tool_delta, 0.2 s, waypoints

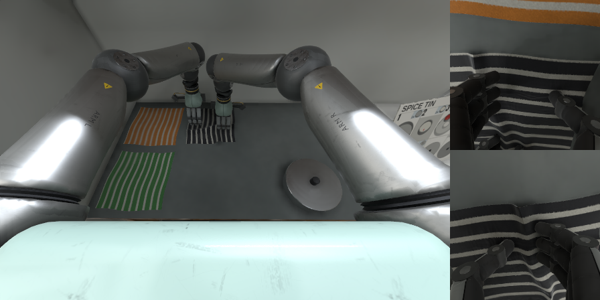R -4 576 516, 0 100 -1, -4 -1 -100, 29, tips 0 -24 145, 23 22 146, 0 23 147, -23 22 146. L -141 565 548, 0 100 -9, 4 9 99, 65, tips 0 42 145, 23 -41 146, 0 -41 147, -23 -40 146. Base. Head 0 58. Camera 1374, 0 85 53, 100 0 0

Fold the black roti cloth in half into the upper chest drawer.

R500501501500500500501t500499500i500500500m500500499r500500500 L500499497499500500502t500502499i500499500m500500500r500499500 B500500500 E501500
